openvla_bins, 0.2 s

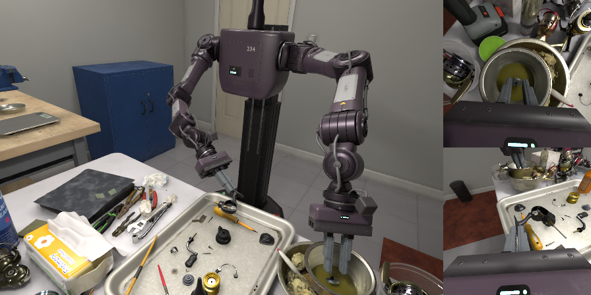R 28 125 778, 56 74 -38, -75 25 -61, 3. L 234 244 523, -8 100 -1, -100 -8 6, 20. Camera 526, 5 -90 -43

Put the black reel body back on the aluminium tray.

128 128 128 128 128 128 0 127 111 124 128 128 128 47
